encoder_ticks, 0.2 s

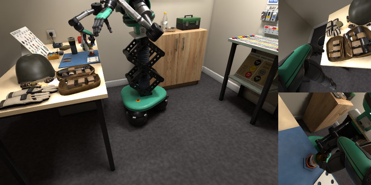R joints 96 1 -104 57 115 -110 -150, 460 -7 869, 0 1 -100, -89 -45 0, 21, tips 15 28 124, 24 64 125, 6 65 125, -10 40 66, -21 39 59. L joints -13 54 57 133 54 -105 34, 346 478 1032, 0 1 -100, -85 -53 -1, 96, tips 15 12 123, 21 -106 124, 4 -106 125, -12 -107 122, -28 -104 102. Torso joints 230. Base. Camera 388 1541 1207, -19 -84 -51, -97 25 -5
3144,2061,868,2700,3352,801,345,21,15,28,124,24,64,125,6,65,125,-10,40,66,-21,39,59,1901,2665,2695,3566,2664,851,2429,96,15,12,123,21,-106,124,4,-106,125,-12,-107,122,-28,-104,102,230,0,0,2048

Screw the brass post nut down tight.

3125,2115,905,2713,3407,856,529,4,16,38,121,23,58,123,6,57,122,-10,40,63,-21,39,57,1901,2666,2695,3567,2665,850,2431,96,15,12,123,21,-106,124,4,-106,125,-12,-107,122,-28,-104,102,231,0,0,2048
